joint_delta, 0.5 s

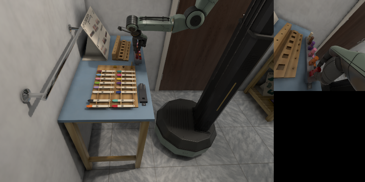R joints -8 16 71 -33 -104 116, 539 -53 859, 0 0 -100, -36 -93 0, 9, tips 20 36 148, 21 74 150, 8 55 76, -13 52 67. Torso joints 811. Base. Camera 396 947 1415, 9 -71 -69, -98 -18 6

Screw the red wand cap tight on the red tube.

R513345699479764065503t500498500i500503500m500498508r500499506 B500500500
